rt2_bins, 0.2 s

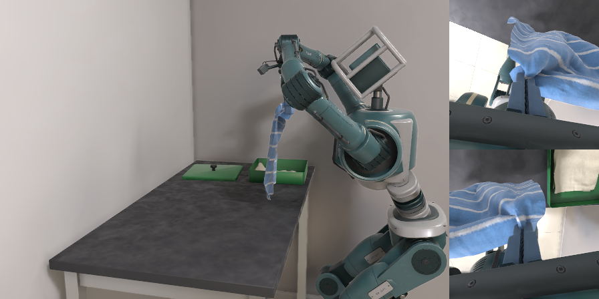R 347 -105 1124, 1 0 -100, 18 -98 0, 2. L 308 128 1127, -1 -1 -100, 18 -98 0, 2. Base. Camera 95 1590 1300, 28 -94 -20, -96 -28 -1

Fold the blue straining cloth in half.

0 128 128 128 128 128 128 244 128 128 127 128 128 128 255 128 128 128
